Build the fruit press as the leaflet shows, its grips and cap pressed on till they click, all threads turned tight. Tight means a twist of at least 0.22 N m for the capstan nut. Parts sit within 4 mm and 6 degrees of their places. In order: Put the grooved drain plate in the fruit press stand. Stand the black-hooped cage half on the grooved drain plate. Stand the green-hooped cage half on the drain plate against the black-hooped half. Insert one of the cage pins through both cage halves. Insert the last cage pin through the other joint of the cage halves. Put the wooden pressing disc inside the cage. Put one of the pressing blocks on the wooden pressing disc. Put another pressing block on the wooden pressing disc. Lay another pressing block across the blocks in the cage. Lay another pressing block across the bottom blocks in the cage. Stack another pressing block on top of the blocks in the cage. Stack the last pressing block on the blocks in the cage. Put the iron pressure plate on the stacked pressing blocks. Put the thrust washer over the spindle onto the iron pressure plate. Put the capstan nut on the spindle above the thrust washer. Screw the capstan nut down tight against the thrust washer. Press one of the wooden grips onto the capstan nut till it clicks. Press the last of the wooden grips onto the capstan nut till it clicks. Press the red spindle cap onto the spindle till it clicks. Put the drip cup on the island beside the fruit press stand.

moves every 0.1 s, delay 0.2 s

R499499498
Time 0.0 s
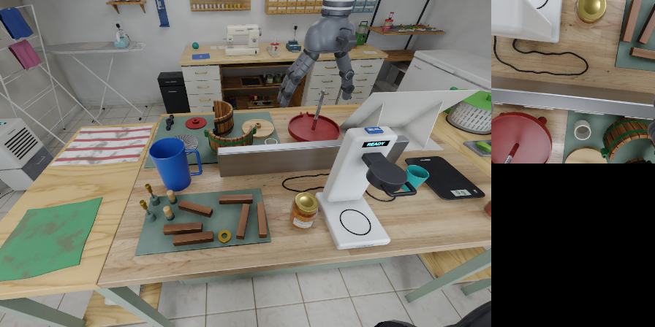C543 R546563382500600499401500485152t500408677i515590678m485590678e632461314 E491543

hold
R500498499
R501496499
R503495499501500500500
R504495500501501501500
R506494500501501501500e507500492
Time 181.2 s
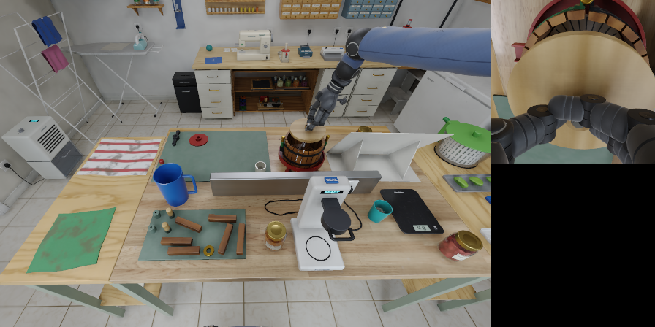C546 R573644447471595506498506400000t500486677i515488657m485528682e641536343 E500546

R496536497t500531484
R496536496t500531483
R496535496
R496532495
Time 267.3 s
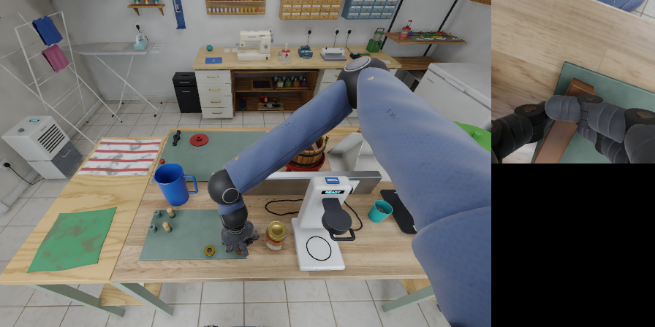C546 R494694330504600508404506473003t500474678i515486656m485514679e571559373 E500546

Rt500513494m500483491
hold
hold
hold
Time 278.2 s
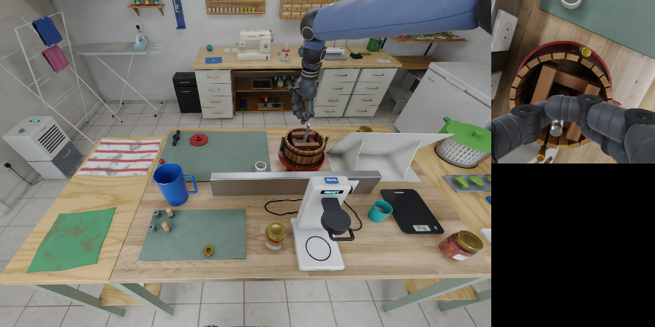C546 R559630446499600500468500595009t500471676i515486656m485519678e612513355 E500546

hold
R501499498
R501499498
hold
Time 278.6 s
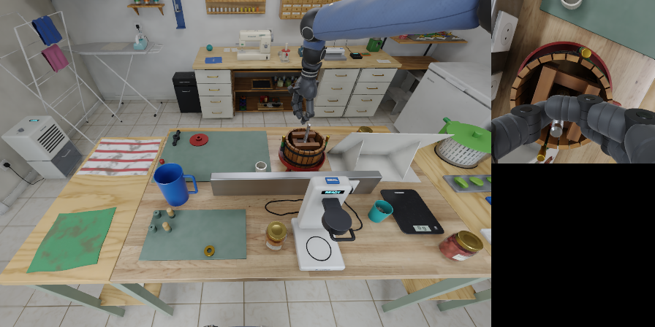C546 R560630446500600500468500595009t500471676i515486656m485519678e613513355 E500546

hold
Rt500501501i500525517m500507500
Rt500494500i500539521m500515500
Ri500539518
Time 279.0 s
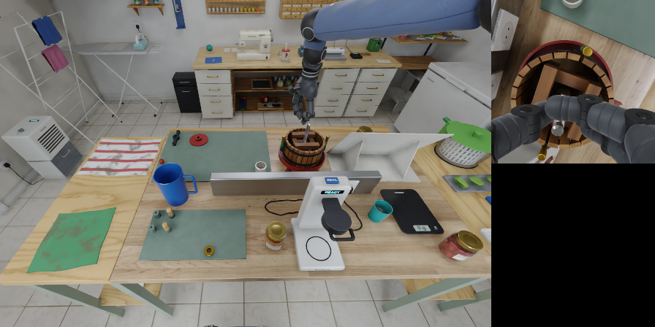C546 R560630446500600500468500595009t500471676i515486657m485519678e613513355 E500546

Ri500528508
hold
hold
Ri500503500
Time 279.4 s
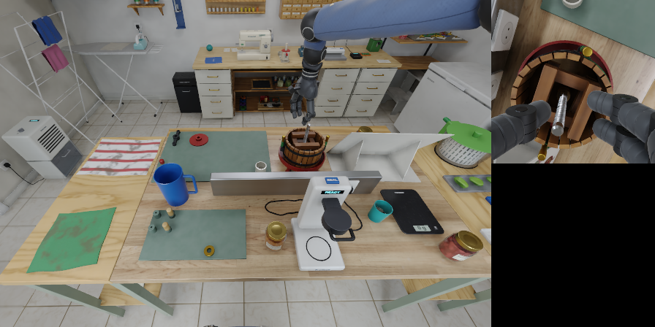C546 R560630446500600500468500595043t500466676i515529678m485533678e613513355 E500546

hold
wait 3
R497498499
hold
hold
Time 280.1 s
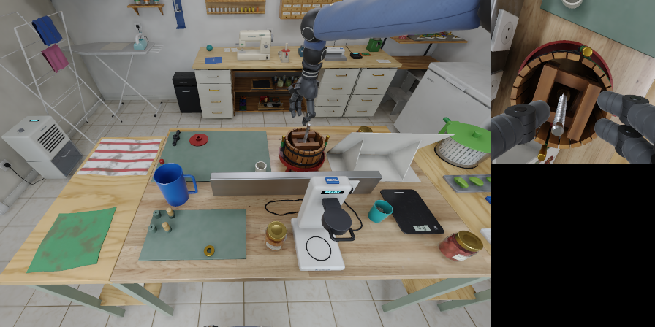C546 R560630446500600500468500595046t500465676i515533678m485533678e613513355 E500546

hold
B500500502
B501502510
B502506522
B503509535
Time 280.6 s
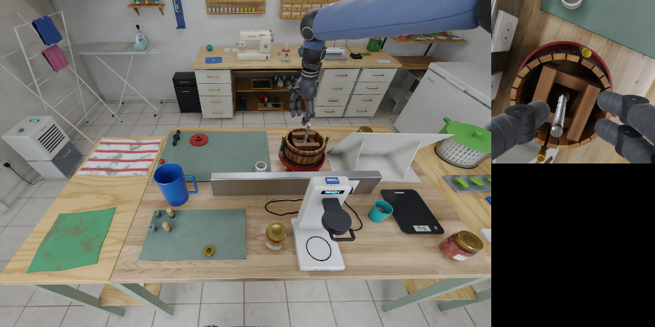C546 R560630446500600500468500595046t500465676i515533678m485533678e612513356 E500546

B504512546
B504515556
B505517565
B505518571
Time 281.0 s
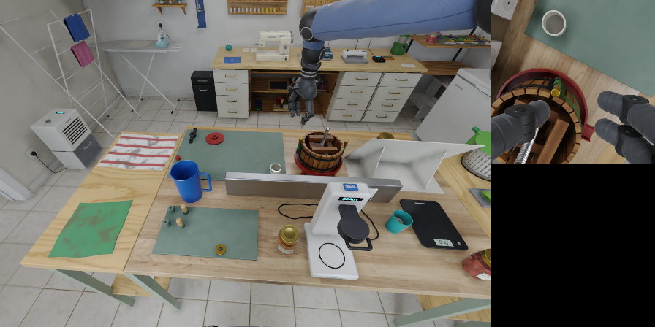C546 R558630446499600500468500595046t500465676i515533678m485533678e607513358 E500546

R500497497501500500500 B505520577
B505521578
B506521579
B506520578
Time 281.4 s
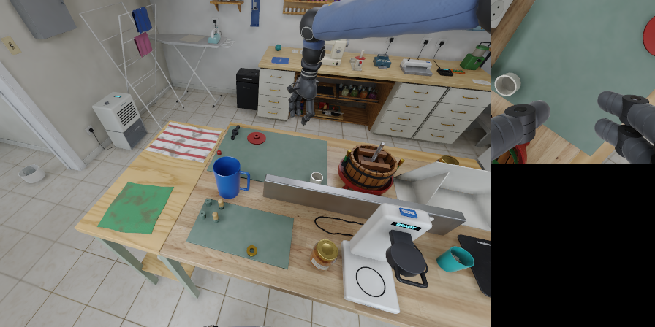C546 R559630446500600500468500595046t500465676i515533678m485534678e608512358 E500546

B505519573
B505517565
B504515558
B503512548
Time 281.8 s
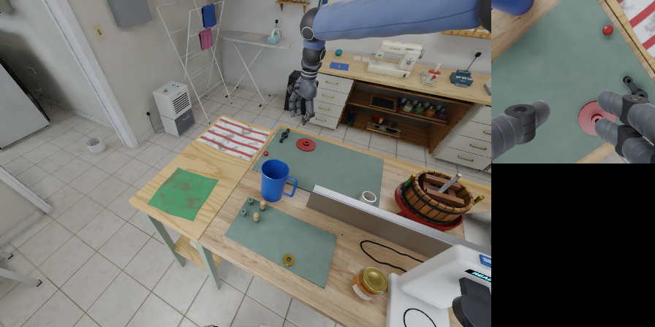C546 R560630445500600500468500595046t500465676i515533678m485534678e610512357 E500546

B503510537
B502506524
B501503512
hold
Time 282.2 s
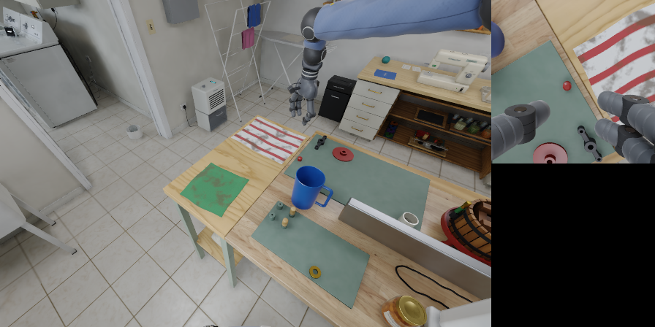C546 R560630445500600500468500595046t500465676i515533678m485534678e614512355 E500546

hold
hold
hold
hold
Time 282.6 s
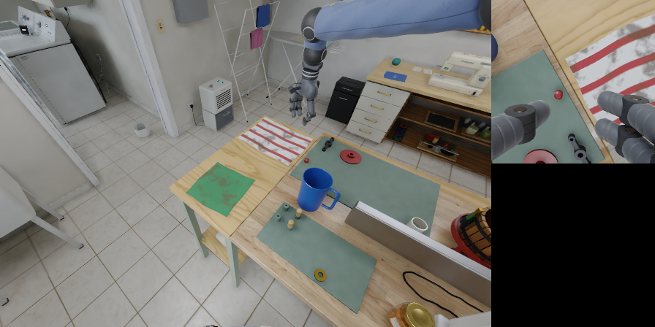C546 R560630446500600500468500595046t500465676i515533678m485534678e614513354 E500546

R498498499 E495500
E475500
E444500
E409500
